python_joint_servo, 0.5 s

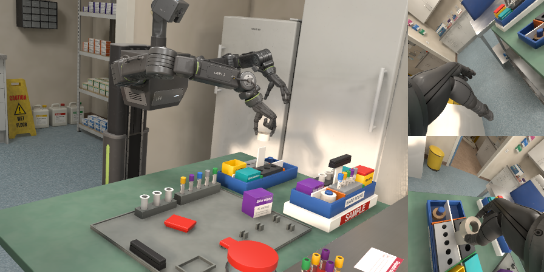R joints 107 27 -110 86 87 -46 32, 612 -44 177, -1 0 -100, 85 52 -1, 25, tips 13 13 105, 12 62 105, 6 38 53, -9 35 47, -18 35 43. L joints 128 87 -113 123 78 -72 38, 456 359 229, 0 0 -100, -100 0 0, 81, tips 13 10 103, 18 -89 104, 3 -90 105, -11 -90 102, -24 -88 86. Torso joints 726. Base. Camera 1240 -1399 552, -53 81 -27, 82 57 9
right.servo_j([1.875, 0.473, -1.927, 1.507, 1.526, -0.810, 0.565])
right.gripper.move(0.025)
right.move_thumb(0.013, 0.013, 0.105)
right.move_index(0.012, 0.062, 0.105)
right.move_middle(0.006, 0.038, 0.053)
right.move_ring(-0.009, 0.035, 0.047)
right.move_little(-0.018, 0.035, 0.043)
left.servo_j([2.239, 1.521, -1.974, 2.141, 1.358, -1.251, 0.655])
left.gripper.move(0.081)
left.move_thumb(0.013, 0.010, 0.103)
left.move_index(0.018, -0.089, 0.104)
left.move_middle(0.003, -0.090, 0.105)
left.move_ring(-0.011, -0.090, 0.102)
left.move_little(-0.024, -0.088, 0.086)
torso.move(0.726)
base.move(0.000, 0.000, 0.000)

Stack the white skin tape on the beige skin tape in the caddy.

right.servo_j([1.735, 0.249, -1.890, 1.329, 1.577, -0.725, 0.368])
right.gripper.move(0.009)
right.move_thumb(0.013, 0.026, 0.102)
right.move_index(0.014, 0.050, 0.102)
right.move_ring(-0.009, 0.036, 0.047)
right.move_little(-0.018, 0.035, 0.042)
left.servo_j([2.240, 1.519, -1.973, 2.142, 1.359, -1.253, 0.658])
